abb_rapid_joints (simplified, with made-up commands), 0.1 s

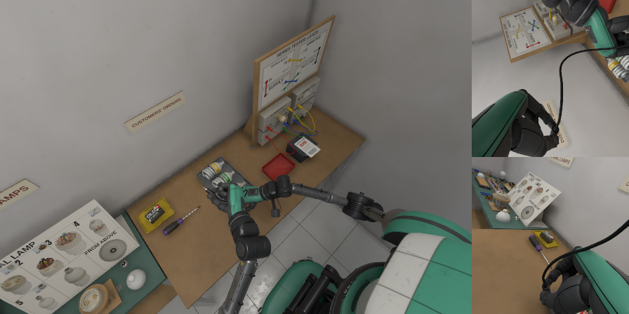R joints 35 24 -33 107 42 -65 12, 523 -10 162, 8 31 -95, 82 52 24, 1, tips 15 34 124, 16 56 126, 6 44 64, -10 41 57, -22 41 51. L joints 57 26 -33 124 26 -79 -44, 551 73 421, 90 26 -36, -28 96 0, 1, tips 11 -34 125, 16 -57 126, 6 -44 65, -10 -43 58, -21 -41 53. Torso joints 290. Base. Camera 288 216 1053, 40 -37 -84, -73 -69 -4
T_ROB_R: MoveAbsJ [34.8,23.6,-32.7,107.2,42.3,-65.2,12.1], v10, fine, tool0;
T_ROB_R: g_MoveTo 1.4;
T_ROB_R: Set_thumb [14.8,33.7,124.3];
T_ROB_R: Set_index [16.4,55.9,125.7];
T_ROB_R: Set_middle [6.4,44.2,63.7];
T_ROB_R: Set_ring [-9.9,41.3,56.9];
T_ROB_R: Set_little [-21.7,41.0,51.4];
T_ROB_L: MoveAbsJ [57.3,26.0,-33.1,123.6,26.0,-79.0,-44.2], v10, fine, tool0;
T_ROB_L: g_MoveTo 1.1;
T_ROB_L: Set_thumb [11.1,-34.4,124.9];
T_ROB_L: Set_index [16.1,-56.8,125.7];
T_ROB_L: Set_middle [6.4,-44.1,65.1];
T_ROB_L: Set_ring [-10.0,-42.6,58.2];
T_ROB_L: Set_little [-21.5,-40.9,53.0];
Set_torso [290.5];
Set_base [0.0,0.0,0.0];

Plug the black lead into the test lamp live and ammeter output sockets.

T_ROB_R: MoveAbsJ [38.2,28.4,-34.4,109.9,46.0,-67.0,1.3], v200, fine, tool0;
T_ROB_R: g_MoveTo 0.6;
T_ROB_R: Set_thumb [16.7,48.8,119.6];
T_ROB_R: Set_index [18.8,40.8,119.9];
T_ROB_R: Set_middle [6.4,44.9,62.4];
T_ROB_R: Set_ring [-10.7,42.0,56.2];
T_ROB_R: Set_little [-21.3,40.8,51.5];
T_ROB_L: MoveAbsJ [53.9,29.3,-31.3,125.4,32.9,-80.0,-46.6], v200, fine, tool0;
T_ROB_L: g_MoveTo 0.0;
T_ROB_L: Set_thumb [13.1,-43.4,122.7];
T_ROB_L: Set_index [17.3,-49.2,123.7];
T_ROB_L: Set_middle [6.4,-44.1,65.2];
T_ROB_L: Set_little [-21.1,-40.9,53.1];
Set_base [0.0,-0.2,0.0];
